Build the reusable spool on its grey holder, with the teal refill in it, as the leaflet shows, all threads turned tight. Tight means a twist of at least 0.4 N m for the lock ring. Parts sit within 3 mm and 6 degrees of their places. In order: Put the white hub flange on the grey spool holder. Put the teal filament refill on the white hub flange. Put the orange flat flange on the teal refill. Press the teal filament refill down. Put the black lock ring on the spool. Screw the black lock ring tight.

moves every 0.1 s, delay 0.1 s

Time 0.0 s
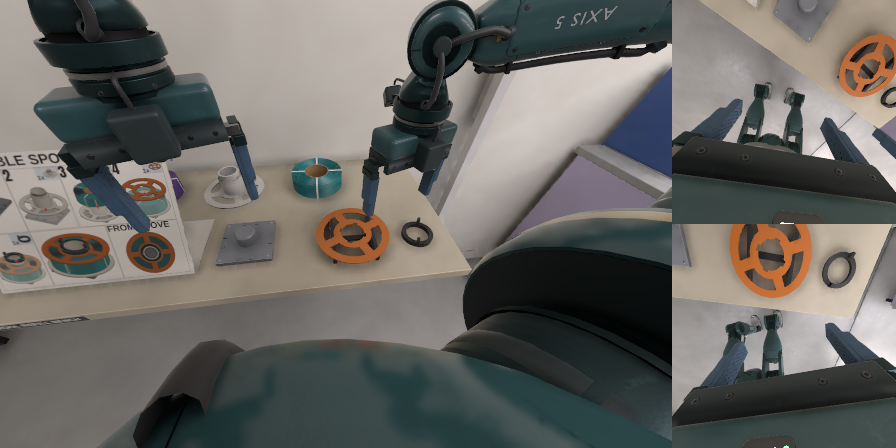C546 R524566325500600500589500546110e596499304 L458547300500600501589500546110e396504258

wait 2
R502500501
R505500502500501500500
R507499504501503500500e506502495
R510499505501504501500e508502492
R512499505501504501500e511504490
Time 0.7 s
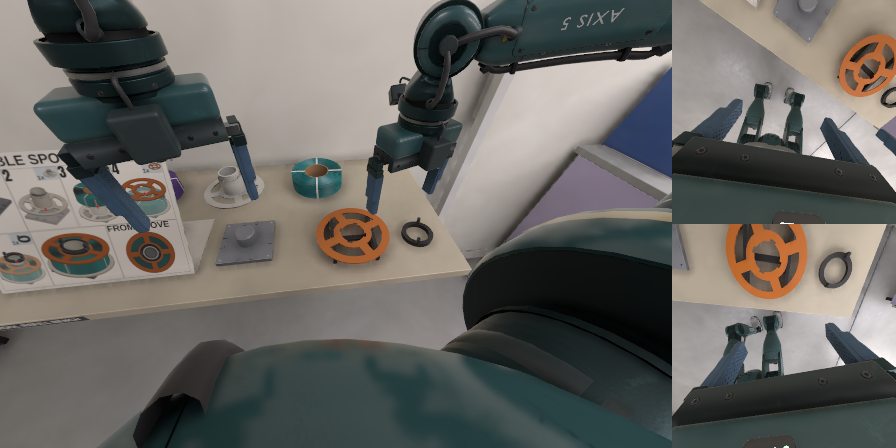C546 R527566326499600501590500543110e598500302 L458547300500600501589500546110e396504258

R515500505501505501500e513507490
R517500506501505501500e514509489
R518501506501505501500e515511489
R519502505501506502500e516515488
R518504504500506502500e517516488
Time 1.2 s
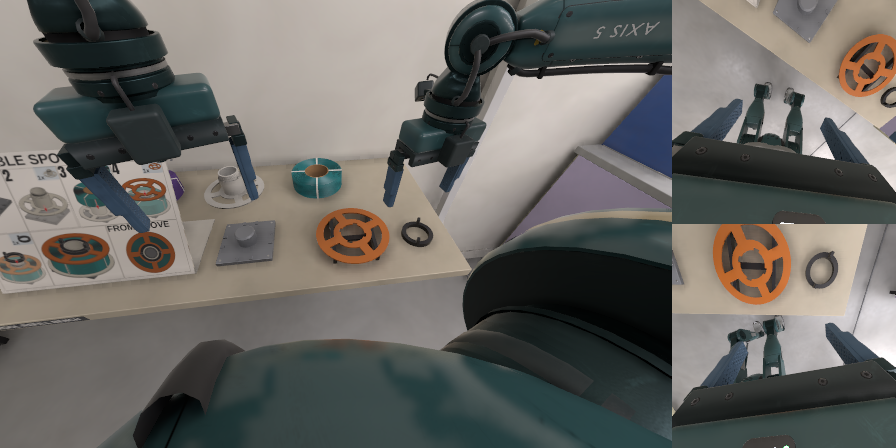C546 R536566329496600503594502534110e606506296 L458547300500600501589500546110e396505258

R517505503499505502500e515518490
R516507503499504503500e513520491
R513509502499503503500e514523492
R511511500498502503500e512525495
R507512499498501503500e510527498
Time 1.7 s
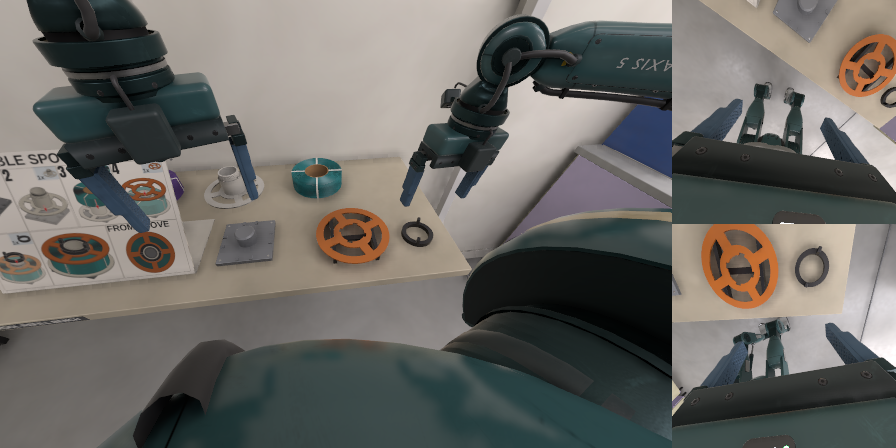C546 R544570330491600501596508527110e614518292 L458547300500600501589500546110e396504258

R503512499498500503500e507527501
R500513499498498503500e504527504
R496513499498497503500e502528507
R493513499498495502500e500526510
R491512499498494501500e497522513
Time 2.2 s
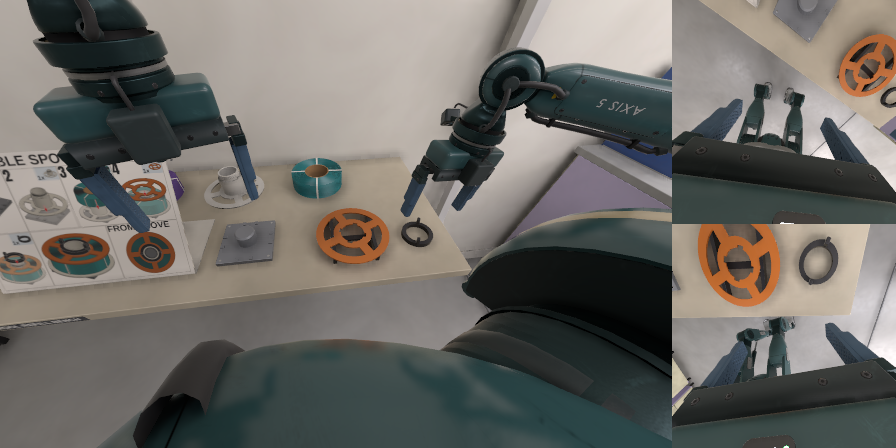C546 R543577330485599497594515531110e616532294 L457547300500600501589500546110e396505258

R489510499499494500500e494519516
R488509499500493500500
R487508499500492499500
R487506500501491498500e489512518 Le500501500
R488505500501492497500e489507518
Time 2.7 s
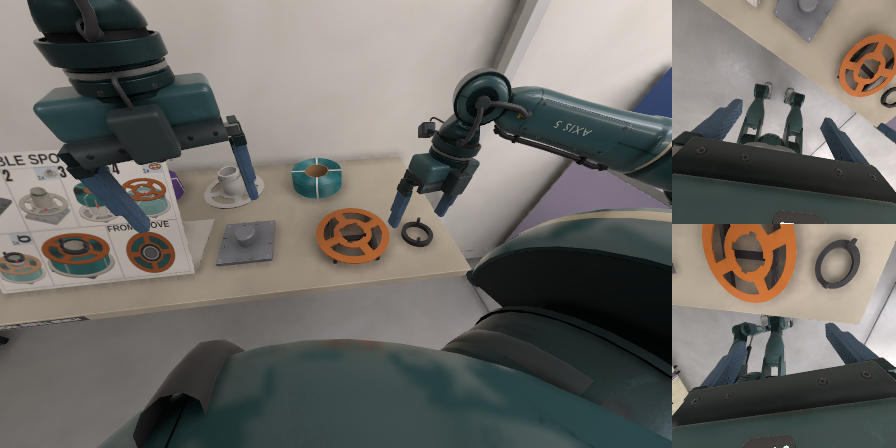C546 R537582329487599494589514543110e612541302 L458547300500600501589500546110e396505258

R488503500502491496500e488503518
R490503500502492496500e488501516 Le499498499
R492502501502493497500e491499513
R493501502503494497500e491499512
R494500502503494496500e491497511 Le500500499
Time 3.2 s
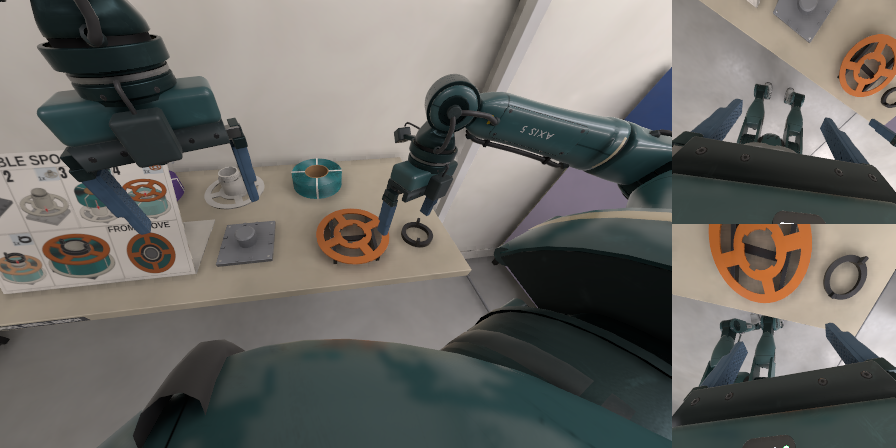C546 R532583330494600497583506555110e606542310 L457547300500600501589500546110e396504258

R495500502502495496500e492497510
R497499502502497497500e494497507
R498500501501498498500
R499500500501498499500
hold
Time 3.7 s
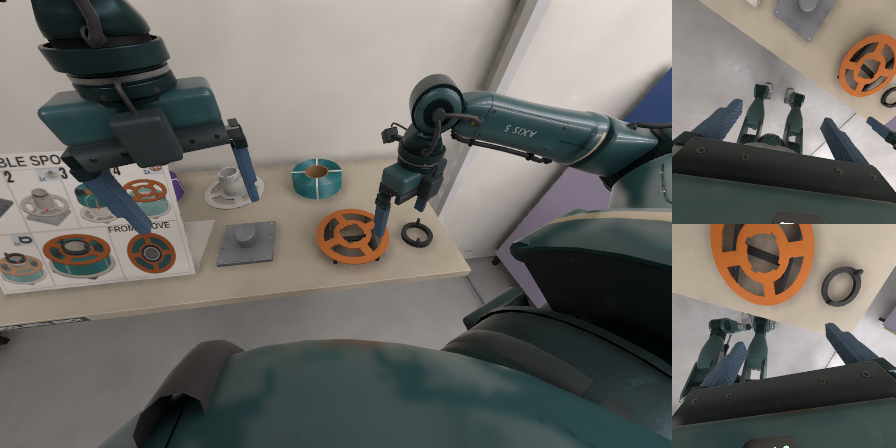C546 R530583331500600500580501560110e603541314 L458548300500600501589500546110e396504258

hold
L493500493
L485500485
R499500500500500499500 L475500474
L468500466
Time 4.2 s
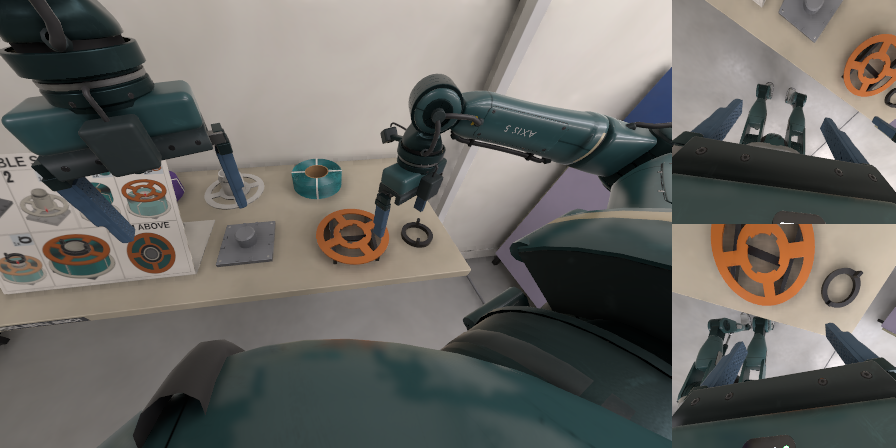C546 R530583331500600500579500561110e602541314 L452548294500600501589499546110e390506252

L463500462
L462499461499500500500
L464499463
L468500466e480512457
Re501497499 L476500475e487508466
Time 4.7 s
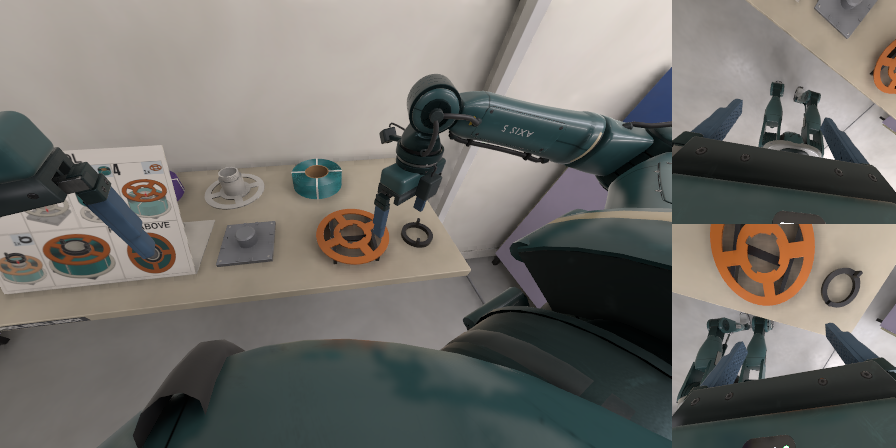C546 R530583331500600500579500561110e602541314 L433547275500600501589499546110e375512230

L485500485
L493500494
hold
hold
hold
hold
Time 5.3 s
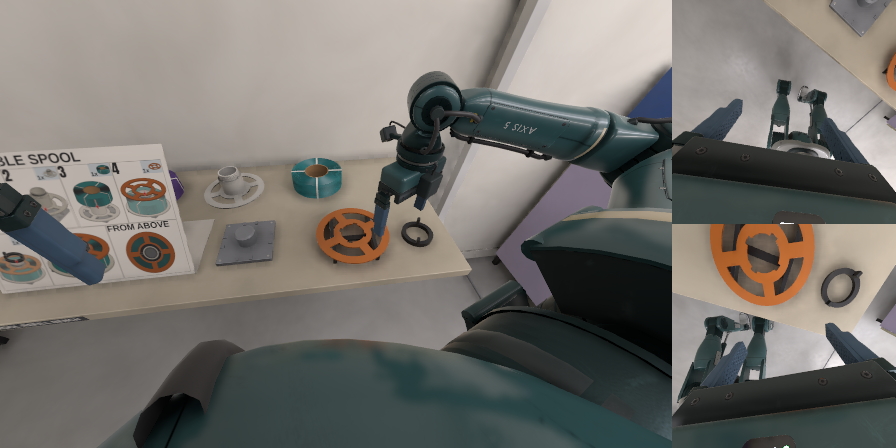C546 R530583331500600500579500561110e602540314 L429547271500600500589500546110e373513224

B502502498
B506506495
L500500500 B510511492
B514516489
B517520485
B521524482
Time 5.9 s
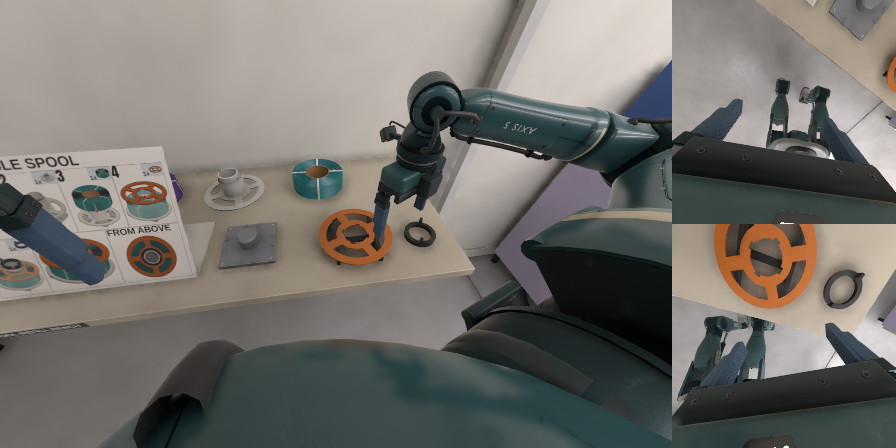C546 R530583331500600500579500561110e601540314 L429547270500600500589500546110e372513226

B525527480
B528530478
B530532475
B532534473
B533536472
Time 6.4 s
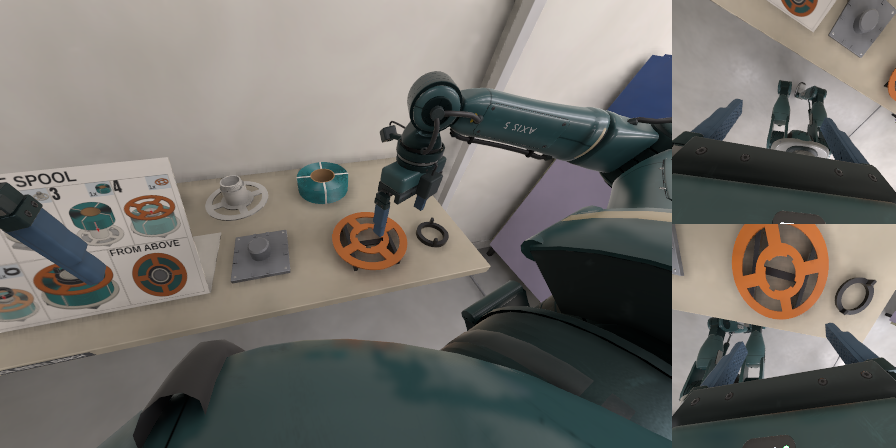C546 R530583331500600500579500561110e601540314 L429547270500600500589500546110e371513226

B534537472
B535538472
B535538471
B534537471
B533536472
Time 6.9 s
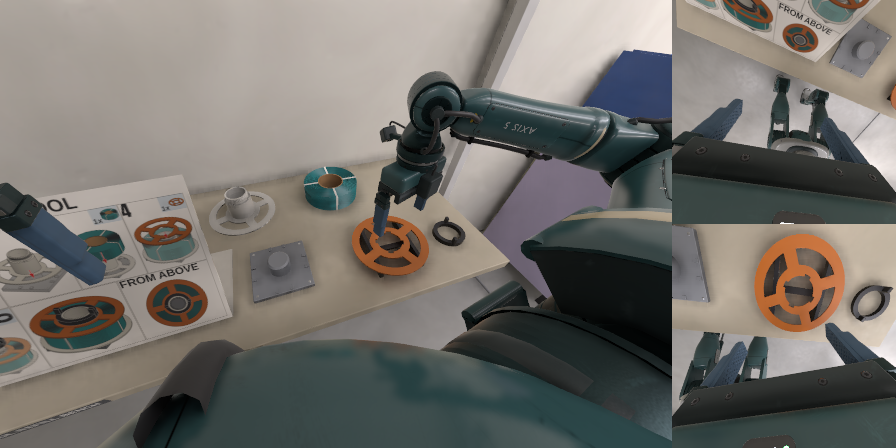C546 R530583331500600500579500561110e603540314 L429547270500600500589500546110e374513224

B532534474
B530532475
B528530477
B525527480
B521523483
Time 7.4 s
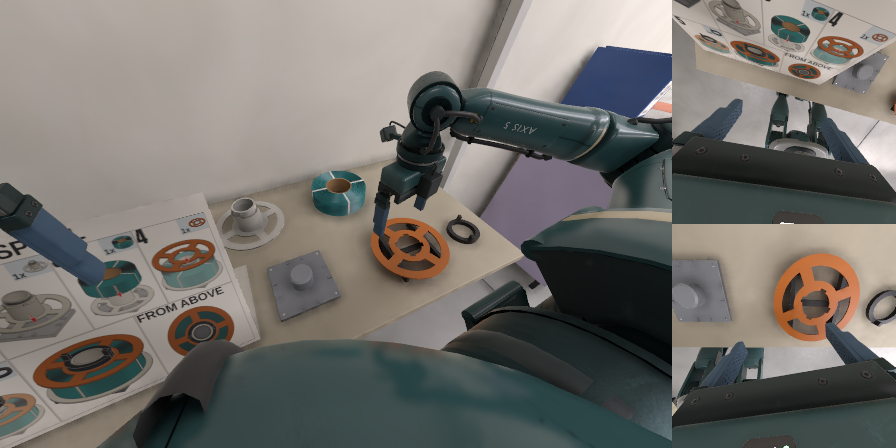C546 R530583331500600500579500561110e602540314 L429547270500600500589500546110e374513224

B517519485
B514516488
B510511492
B506507495
hold
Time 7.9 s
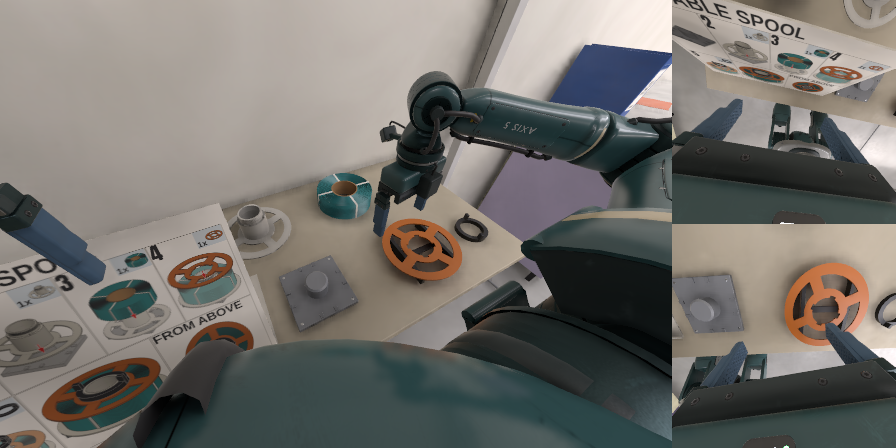C546 R530583331500600500579500561110e603540314 L429547270500600500589500546110e374513224

hold
hold
hold
hold
R494501502500503500485
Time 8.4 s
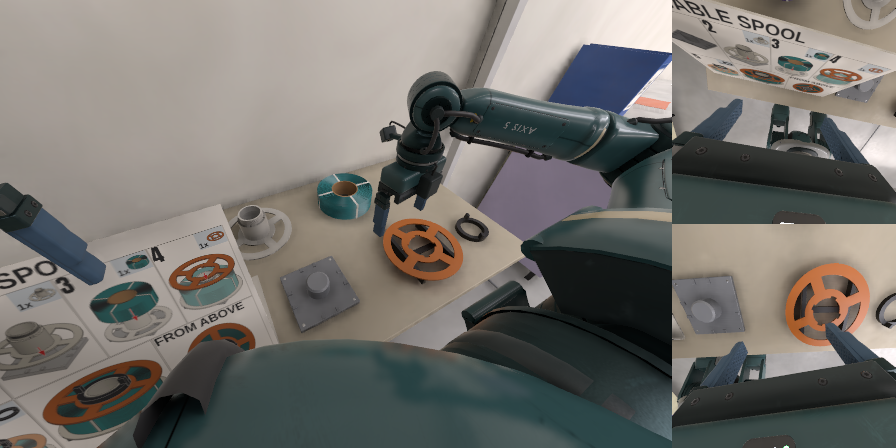C546 R530583331500600500579500561110e602540314 L429547270500600500589500546110e373513224

R486502504500506500500
R474504508500511500500
R464505511500515500500
R459506513500518500500
R457506514500519500500
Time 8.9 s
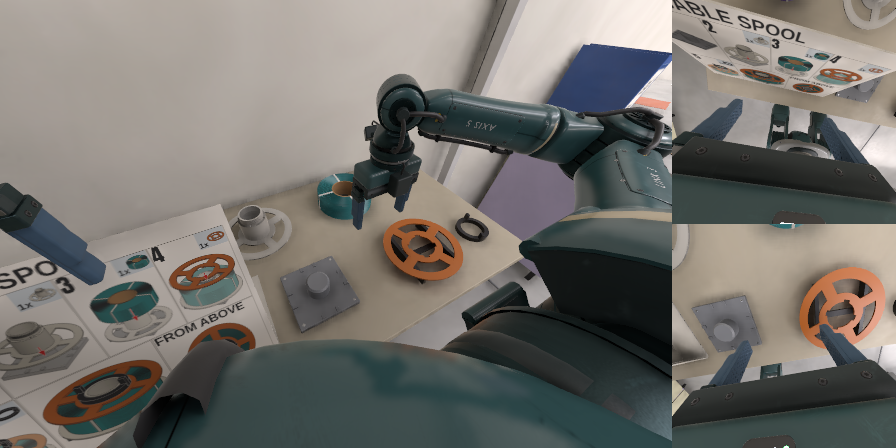C546 R516585335500600500591500542095e589541325 L429547270500600500589500546110e373513224

R457506514500519500500
R457506513500519500500
R457507513501519501500
R457507513501518501500
R457506513500518500500
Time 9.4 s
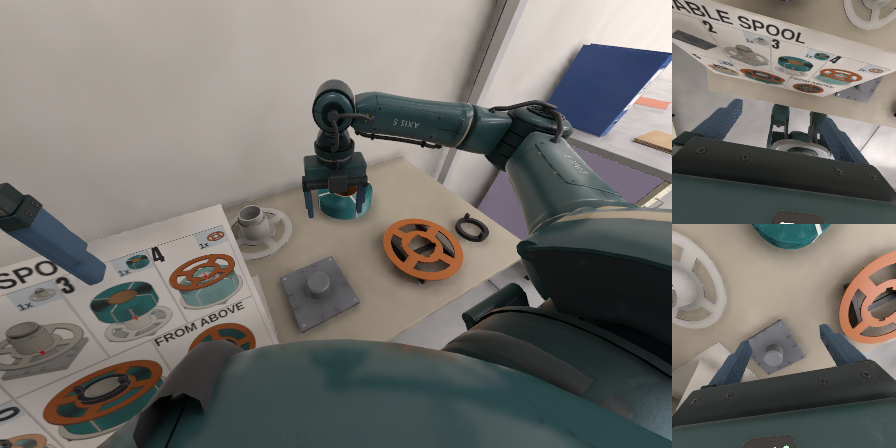C546 R493588342500600500600500508095e567543335 L429547270500600500589500546110e373513224

R457506514500518500500e458497509
R457506514501519501500e459498505
R457505514501519501500
R457506513500519501500
R458508513500518500500
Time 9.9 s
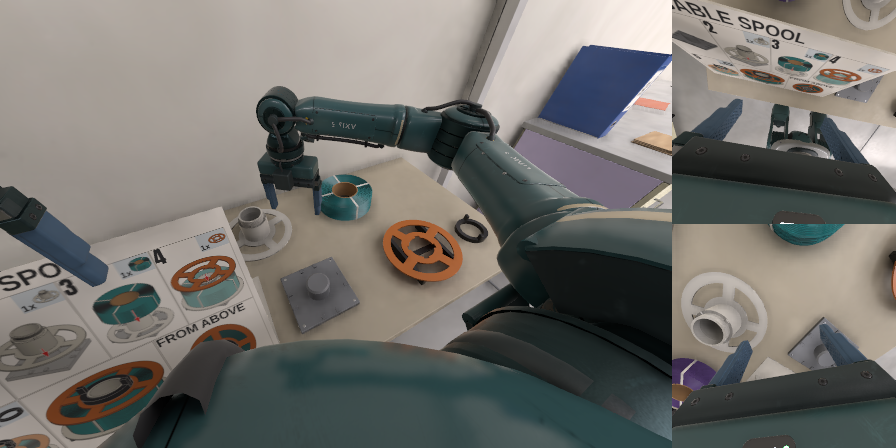C546 R470593350500600499597500474095e544544338 L429548270500600500589500546110e373513224

R457506514501518500500
R457506514501519500500
R457506513500519501500
R458506513500518501500
R464506512501515501500
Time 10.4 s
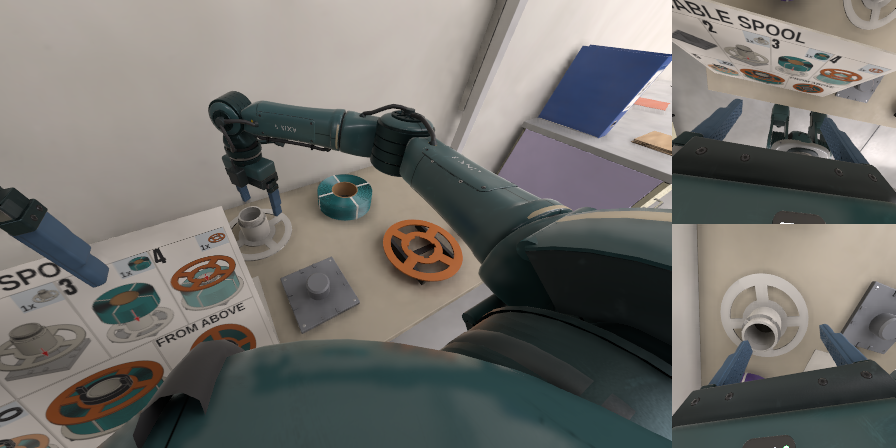C546 R447596357500600499582499443095e518544333 L429548270500600500589500546110e373513224

R473506509501511500500
R485504506501506501500
hold
hold
R501500500500500500500
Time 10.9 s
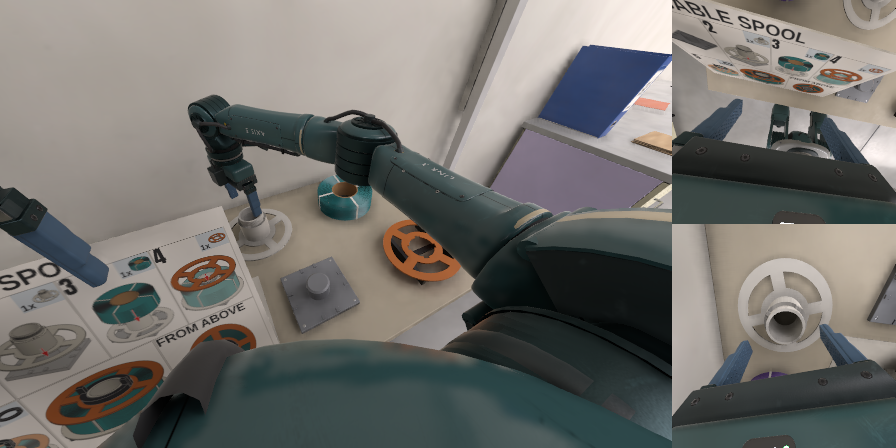C546 R440598359500600500575500434095e509544328 L429548270500600500589500546110e373513224

R500501500
R501508500500501500500
R503516500500501500485
R503521501500501500500
R501521501500501500500
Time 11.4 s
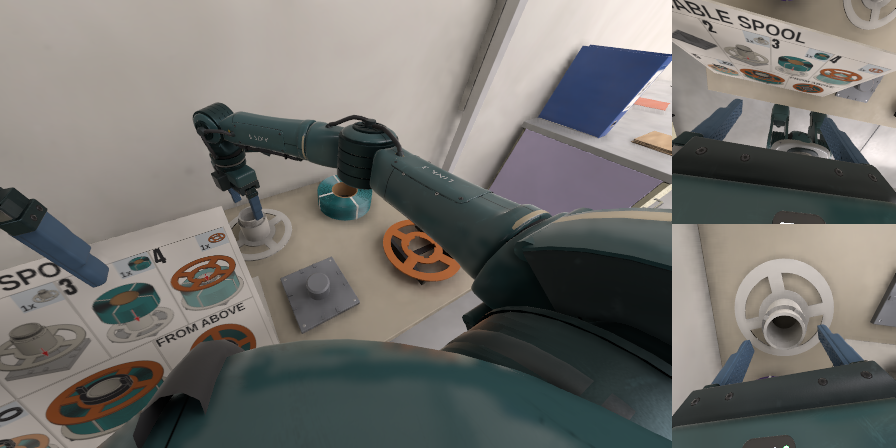C546 R441603359500600500574500433081e509547328 L429548270500600500589500546110e373513224

R500518500
R500513500
R500507500
hold
hold
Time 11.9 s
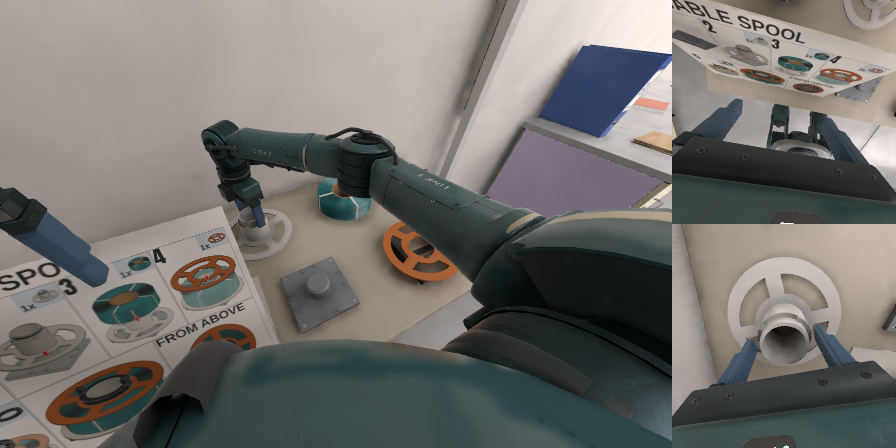C546 R441609359500600500574500433080e509550328 L429548270500600500589500546110e373513224

hold
R500500500500500500470
hold
hold
hold
hold
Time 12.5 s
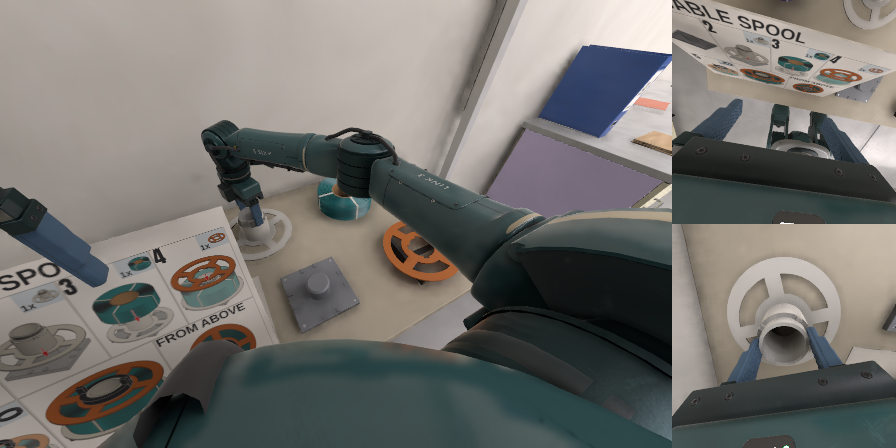C546 R441609359500600500574500433061e509550328 L429548270500600500589500546110e373513224

hold
R500493500
R500481500
R501468500
R504459500499500500500
R517463504499502500500
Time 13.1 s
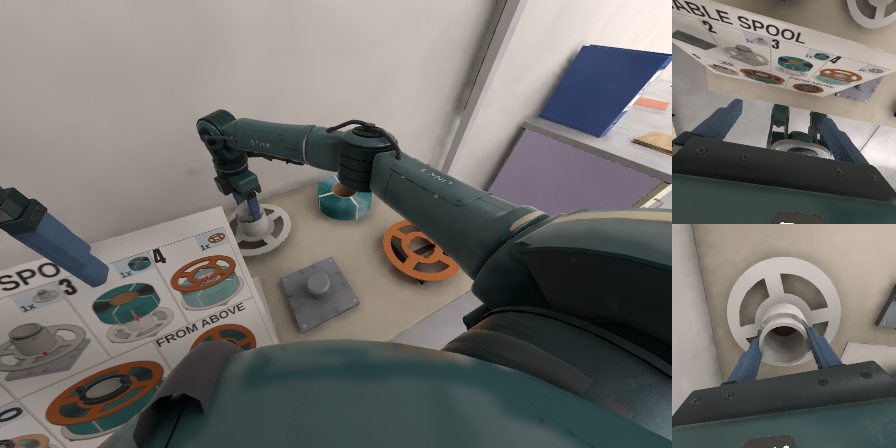C546 R441598359500600500574500433061e510544329 L429548270500600500589500546110e373513224

R535476509499504500500
R549489513500505500500
R555496513500506500500
R556500507499507500500
R555500497499507500500
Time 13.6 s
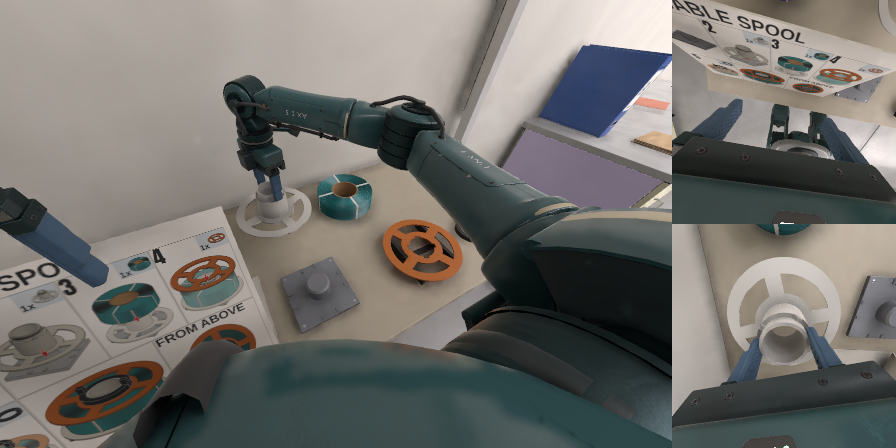C546 R462591364499600500568500427061e536542337 L429548270500600500589500546110e373513224

R548500482500507500500
R536499464500507499500
R524500451499507499500
R515500445499507499500
R510500443499506500500
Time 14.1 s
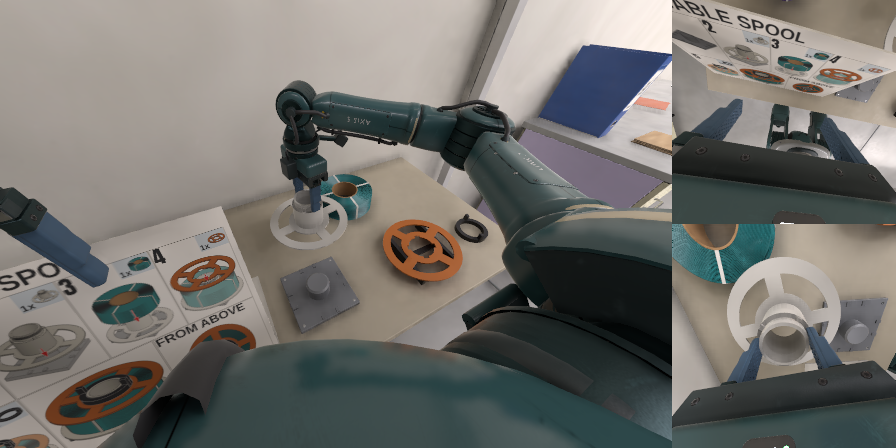C546 R483591349499600500558500419061e558544337 L429548270500600500589500546110e373513224

R509500443500506500500
R509500443500506499500
R508500443499506499500
R506503452499505500500
R504508468499503500500
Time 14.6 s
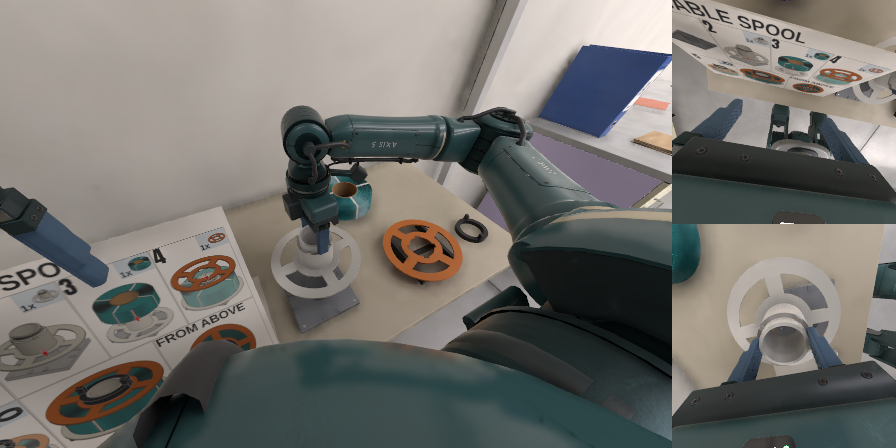C546 R488591319499600500549500413061e561546336 L429548270500600500589500546110e373513224

R502510483
hold
R499501498
hold
hold
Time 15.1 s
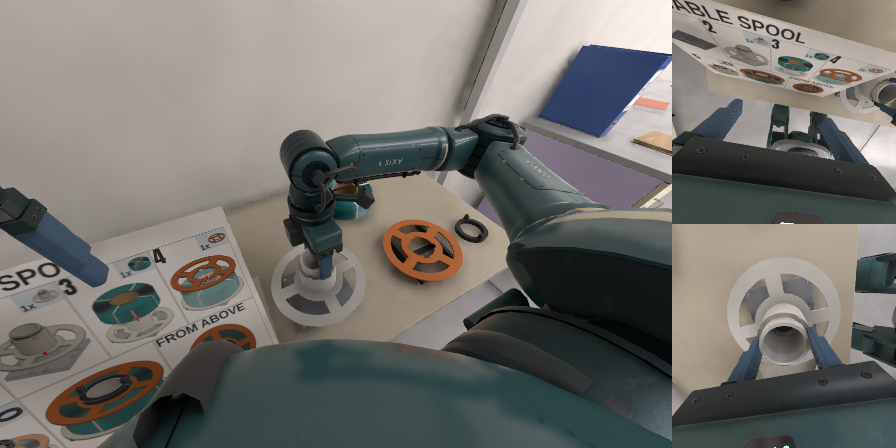C546 R488594313499600499547499412061e560547336 L429548270500600500589500546110e373513224

R498505500500501500500
R497510500
R497514499
R499514500
R500516500
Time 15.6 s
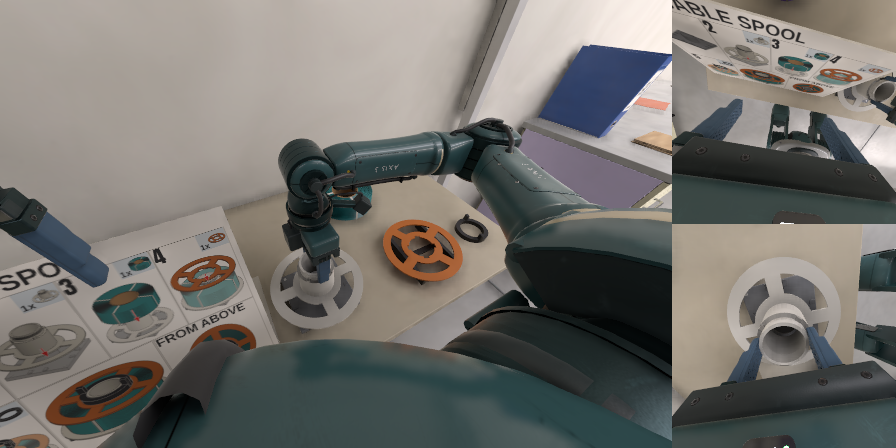C546 R487599312500600499546499411061e559550336 L429548270500600500589500546110e373513224

R500519500
R500517500
R500512500
R500506500
R500503499500500500524e500498501
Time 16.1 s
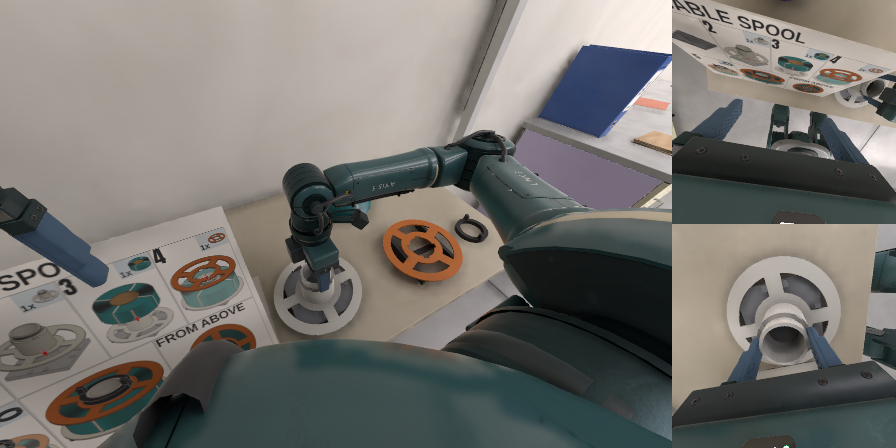C546 R487606313499600500547500412061e559554336 L429548271500600500589500546110e373513224

hold
hold
R499501501
hold
hold
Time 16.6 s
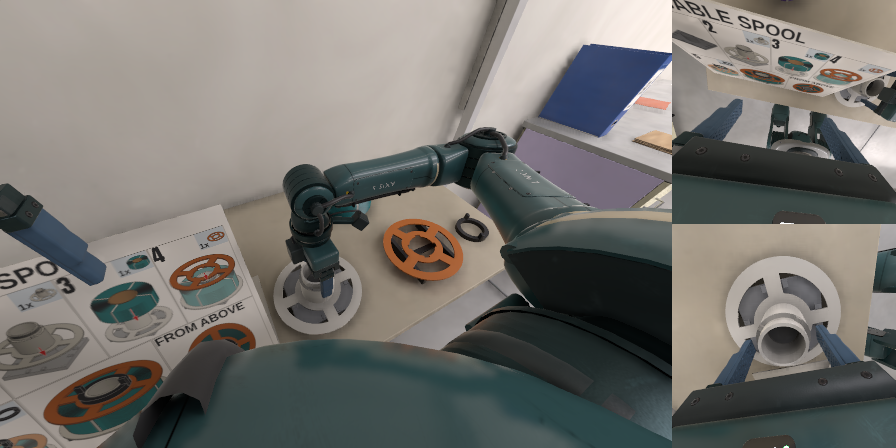C546 R487606313499600499547500411085e559552336 L429547270500600500589500546110e373513224

hold
hold
R501488500
R502477503500501500493
R506475517
R511482533
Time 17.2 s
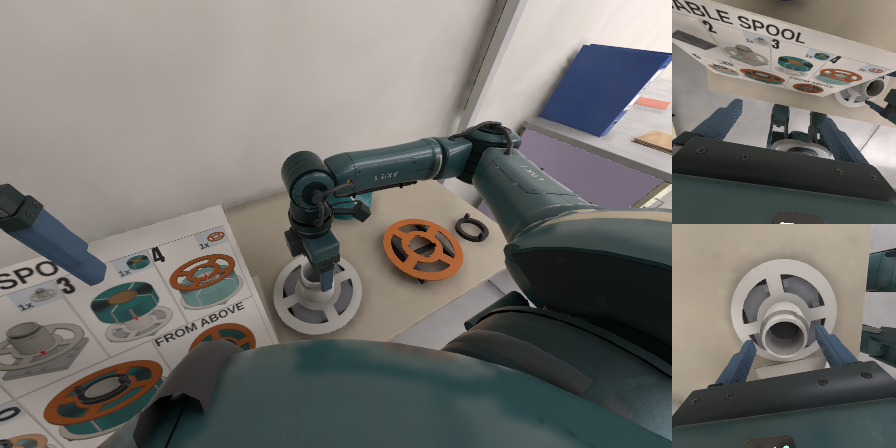C546 R488599315499600499546500411078e561549336 L429547271500600500589500546110e373513224

R515490544500501500500
R517497549
R518500551
R518500552501501500500
R518500552
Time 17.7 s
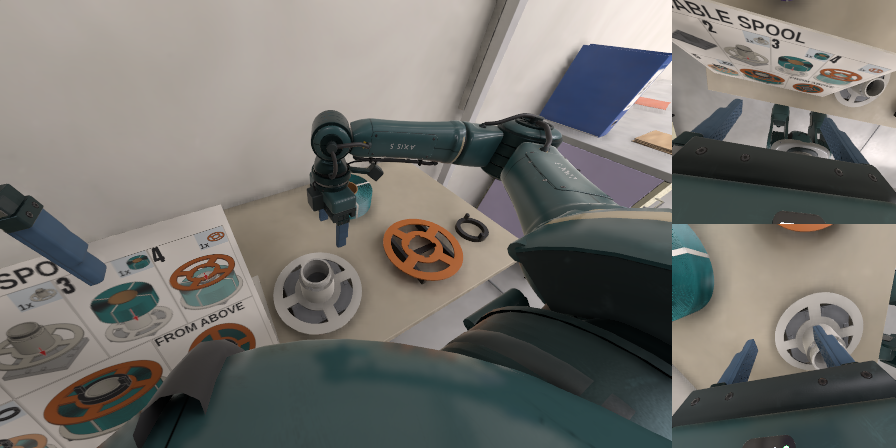C546 R497596341499600499544500410078e572546333 L429547270500600500589500546110e373513224

R518500552501502500500
R518500552
R518500551
R518500551500501500500
R516501548
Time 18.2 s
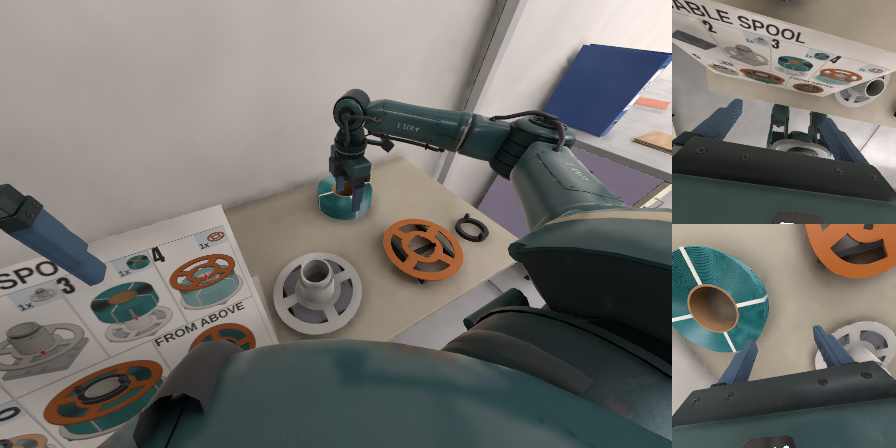C546 R507596368499600499542500409078e574546333 L429547270500600500589500546110e373513224

R512506535501501500500
R507510520
R502509508
hold
hold
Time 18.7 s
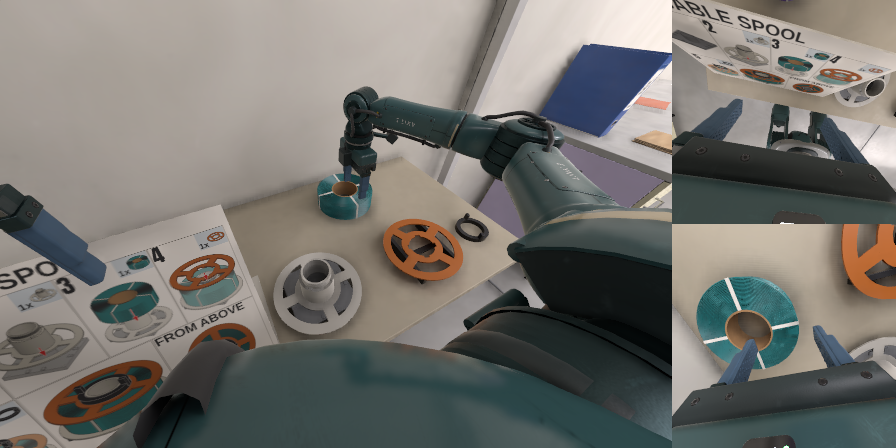C546 R511600379499600500542500409078e571547333 L429547270500600500589500546110e373513224

hold
R501509500
R501519500500501499492
R501526500
R500527500
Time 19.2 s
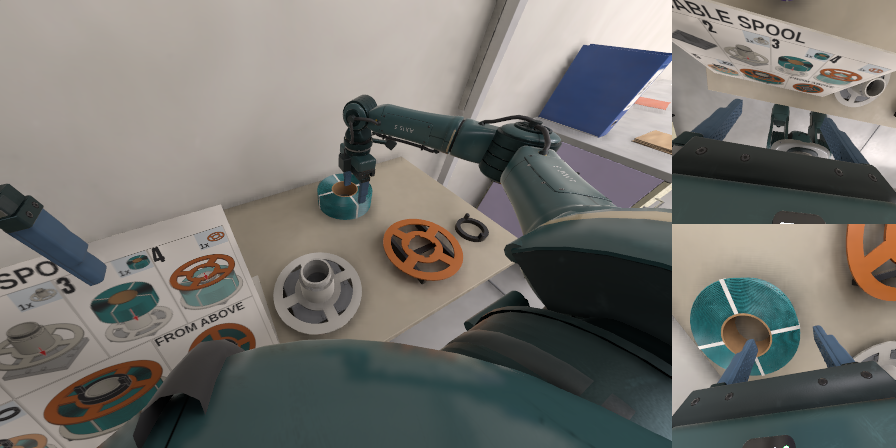C546 R511608379501600500541500409070e571549333 L429547270500600500589500546110e373513224

R500522500
R500516500
R499508500
hold
hold
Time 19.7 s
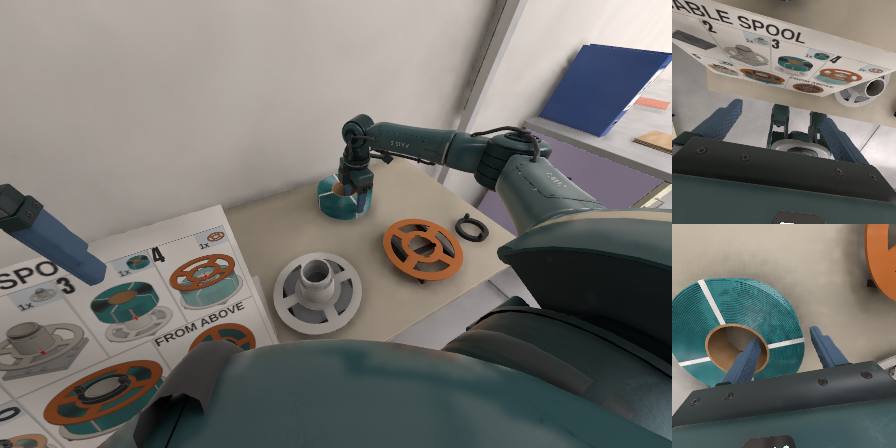C546 R511613379500600500541500409070e571552333 L429547270500600500589500546110e373513224

hold
R500499500500500500470
hold
hold
hold
hold
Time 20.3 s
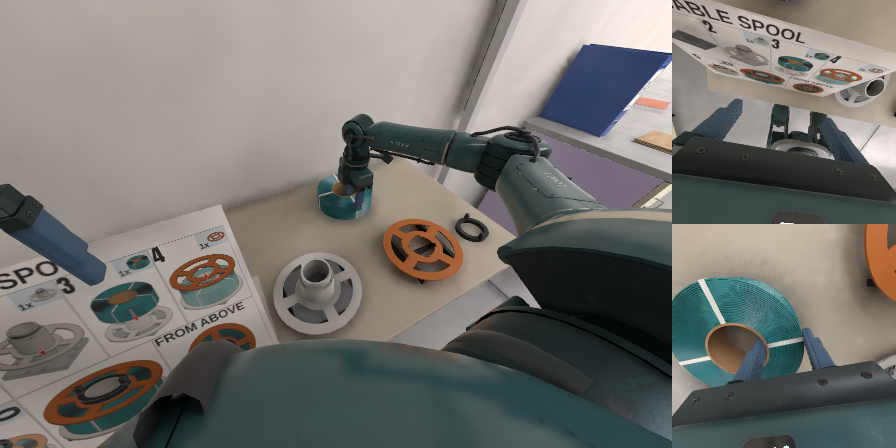C546 R511613379500600500541500409050e571552333 L429547270500600500589500546110e373513224

hold
R500495500e500495501
R500487500e501492501
R499474500e502487501
R498460501e504485500
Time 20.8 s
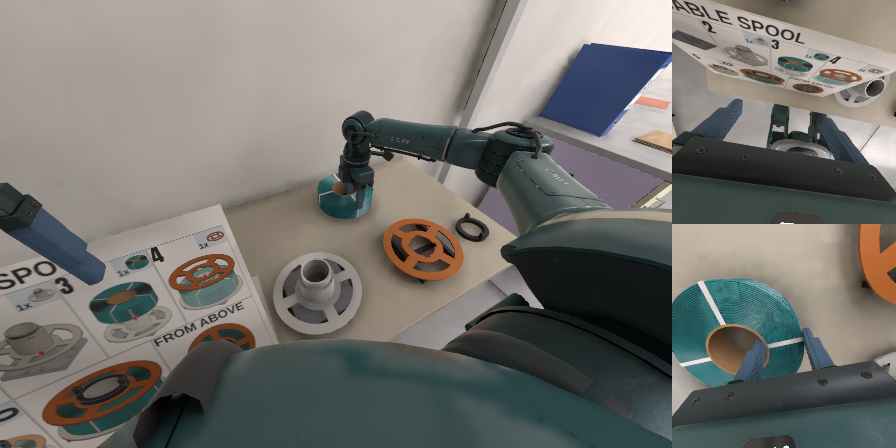C546 R511609378501600498541498409050e570549333 L429547270500600500589500546110e373513224

R499452498e504485500
R499452495e504484500
R497462484e508487498
R493477469501499500500e512491496
R491488458
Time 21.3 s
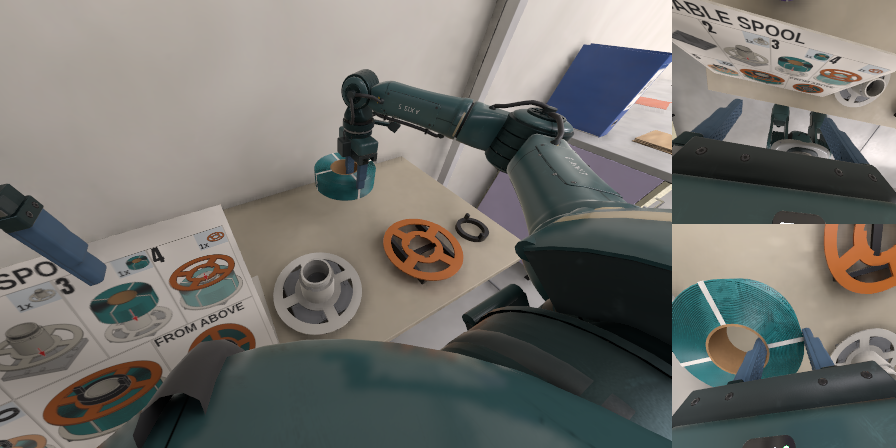C546 R510590371501600499541499409050e573542333 L429547270500600500589500546110e373513224

R490495453
R490497452501499501500
R490499451501498501500
R490499452
R489499452501499501500
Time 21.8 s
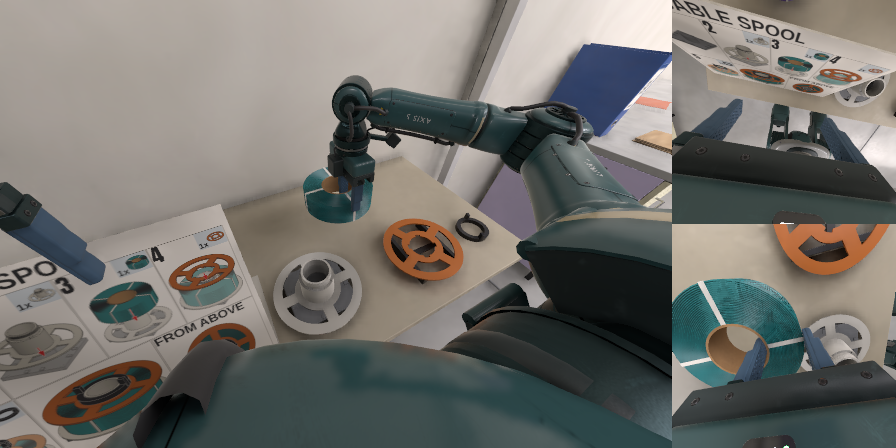C546 R505589346502600499543498410050e577542331 L429547270500600500589500546110e373513224

R489498452501499501500
R489498452501498501500
R489498452
R489498452
R489498452501499501500e481498507
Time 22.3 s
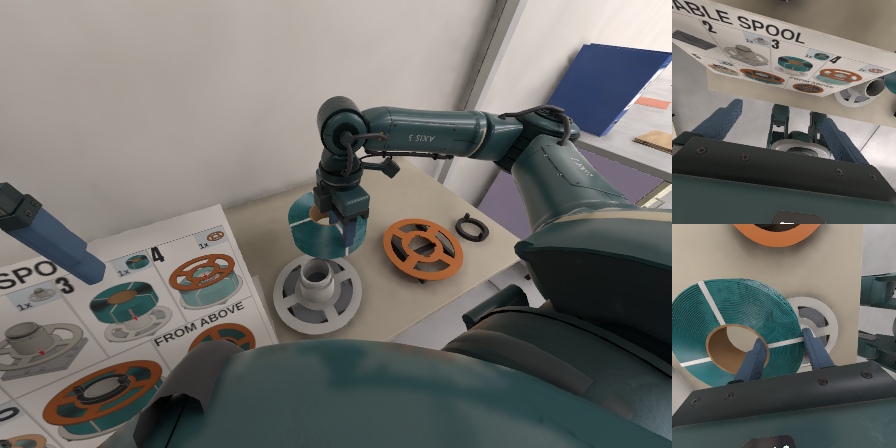C546 R499589321501600499544499410050e572543333 L429547270500600500589500546110e373513224

R490498453501498501500e476497507
R491498458e473497506
R493498465501499500500e475498506
R495498475e479500504
R496498485e487499503
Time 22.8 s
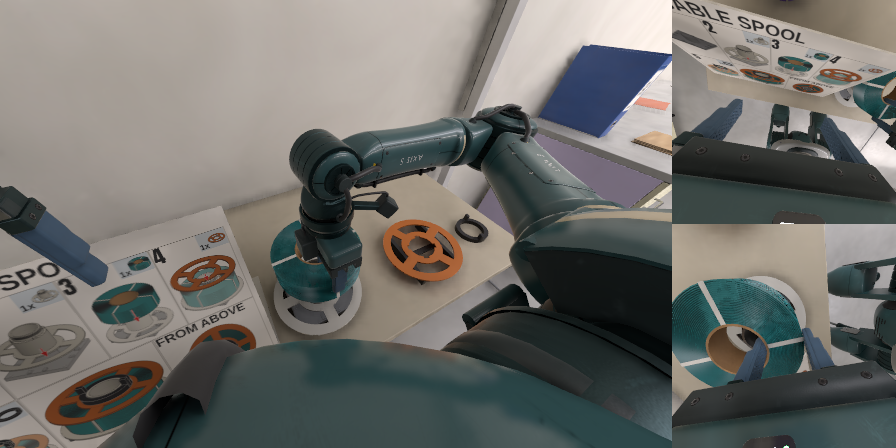C546 R495589300502600499546498411050e559543337 L429547270500600500589500546110e373513224

R497497493e495497502
Re498499501
hold
R500498501502500501500
hold
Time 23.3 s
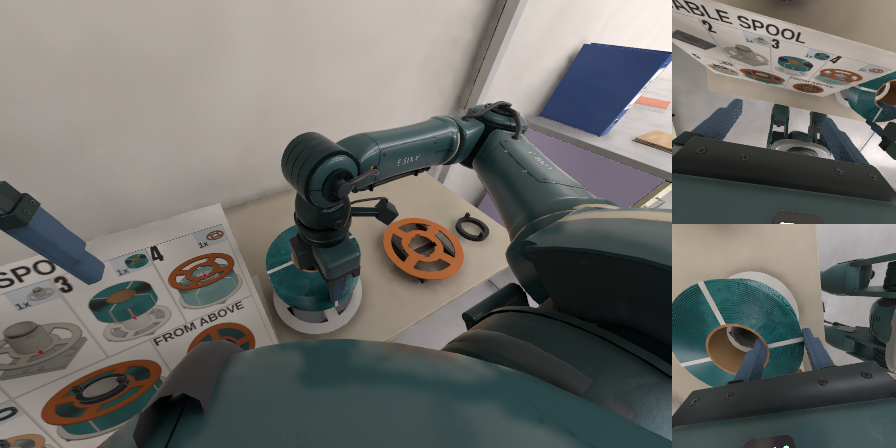C546 R494588298501600499546498411050e558543337 L429546270500600500589500546110e374513224

hold
R500503500502500501500
R499509501
R500512501
R500512501
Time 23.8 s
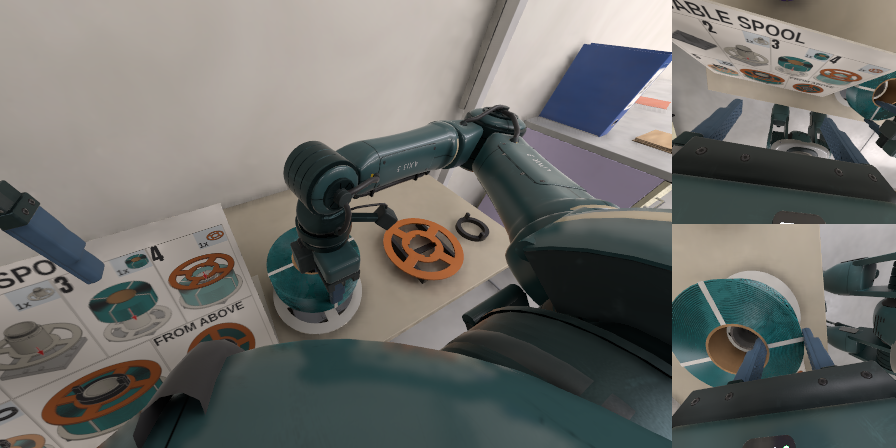C546 R494593299501600500546499411050e558545337 L429547270500600500589500546110e374513224

R499509501499500500500
R498507502497500499500
R499505502495501498500
R499504502495501497500
R498503503496500498500
